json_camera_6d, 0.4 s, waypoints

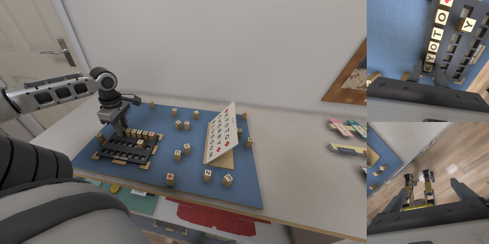R 286 121 117, 0 76 65, 80 39 -46, 110. L -239 31 561, 0 76 65, -21 63 -75, 30. Base. Head 37 40. Camera 432, 0 -76 -65
{"right": {"position": [0.286, 0.121, 0.117], "rotation": [0.605, -0.514, 0.609, 0.797, 0.391, -0.461], "gripper": 0.110}, "left": {"position": [-0.239, 0.031, 0.561], "rotation": [0.977, 0.135, -0.162, -0.211, 0.632, -0.746], "gripper": 0.030}, "base": [0.000, 0.000, 0.000], "head": [0.648, 0.702]}

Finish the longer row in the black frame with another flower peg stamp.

{"right": {"position": [0.286, 0.121, 0.117], "rotation": [0.604, -0.514, 0.609, 0.797, 0.391, -0.461], "gripper": 0.110}, "left": {"position": [-0.233, 0.004, 0.539], "rotation": [0.979, 0.131, -0.159, -0.206, 0.631, -0.748], "gripper": 0.030}, "base": [0.000, 0.000, 0.000], "head": [0.648, 0.702]}
